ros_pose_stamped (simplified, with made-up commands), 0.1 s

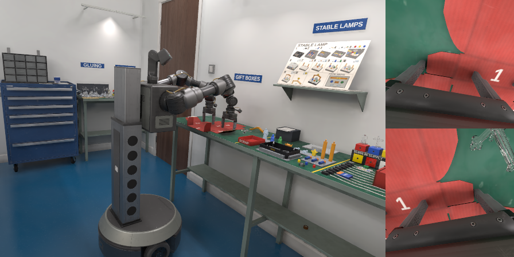R 638 -111 14, 0 3 -100, 0 -100 -3, 110. L 638 124 14, 0 -3 -100, 0 -100 3, 110. Base. Camera -667 -1408 418, 58 78 -23, 81 -58 7
right_pose: {position: {x: 0.6378, y: -0.1108, z: 0.0140}, orientation: {x: -1.000, y: 0.000, z: -0.001, w: 0.015}}
right_gripper: {position: 0.1099}
left_pose: {position: {x: 0.6381, y: 0.1245, z: 0.0140}, orientation: {x: 1.000, y: -0.001, z: 0.001, w: 0.015}}
left_gripper: {position: 0.1100}
base: {forward: 0.0000, left: 0.0000, turn_left: 0.000}

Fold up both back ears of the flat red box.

right_pose: {position: {x: 0.6381, y: -0.1058, z: 0.0148}, orientation: {x: -1.000, y: 0.000, z: 0.000, w: 0.020}}
right_gripper: {position: 0.1096}
left_pose: {position: {x: 0.6379, y: 0.1176, z: 0.0138}, orientation: {x: 1.000, y: -0.002, z: 0.000, w: 0.023}}
left_gripper: {position: 0.1099}
base: {forward: -0.0001, left: 0.0000, turn_left: 0.000}
